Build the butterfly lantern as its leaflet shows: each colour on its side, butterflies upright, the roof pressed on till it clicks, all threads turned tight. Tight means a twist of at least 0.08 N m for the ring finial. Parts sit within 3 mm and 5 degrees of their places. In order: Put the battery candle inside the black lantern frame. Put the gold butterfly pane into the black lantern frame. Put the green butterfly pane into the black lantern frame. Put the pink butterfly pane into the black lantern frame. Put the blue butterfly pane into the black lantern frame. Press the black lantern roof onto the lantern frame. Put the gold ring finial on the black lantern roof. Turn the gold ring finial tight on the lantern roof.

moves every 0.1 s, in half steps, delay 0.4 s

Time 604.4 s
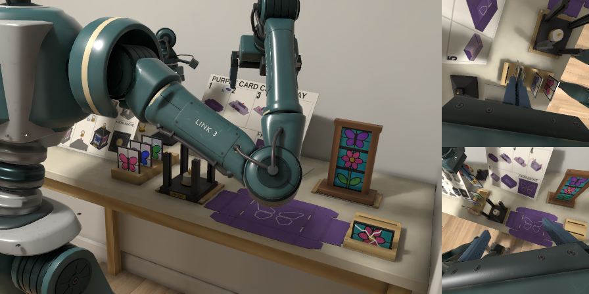C520 R523546481498577564600501503110e522565402 L465588571509599496456500410003e387538559

L555494424
L540504445
L523514470
L508512489
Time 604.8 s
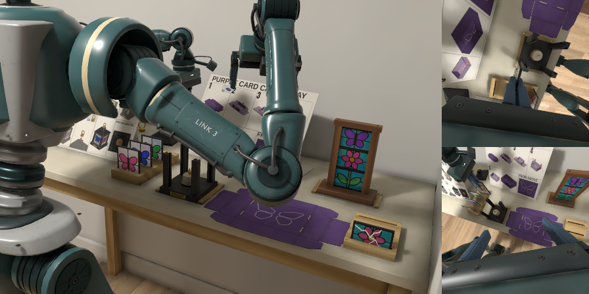C520 R523546481498577564600501503110e522565402 L479586552509599496456500410003e399537553

L504504498
hold
L500500500
hold
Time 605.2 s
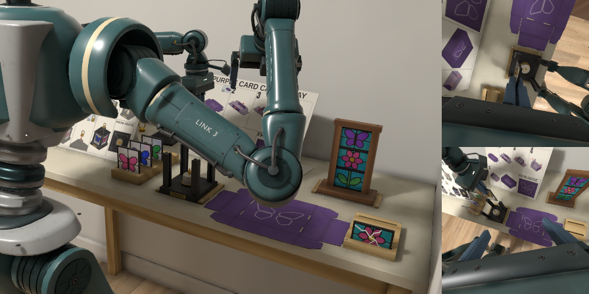C520 R523546481498577564600501503110e523565402 L488586539509599495456500410003e408536546

hold
hold
L499502502500502500500
L498506503
L498510503
